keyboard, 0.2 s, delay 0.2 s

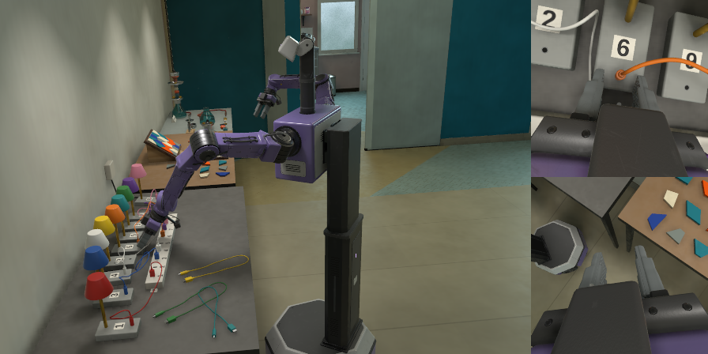R -60 604 2526, -45 77 -46, -76 -5 65, 40. L -536 895 1659, -58 82 -5, -8 0 100, 40. Base. Camera 1757, -2 36 93, 100 4 0

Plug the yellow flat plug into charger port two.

R> f3 s2 i2 q2 L> d9 r14 w1
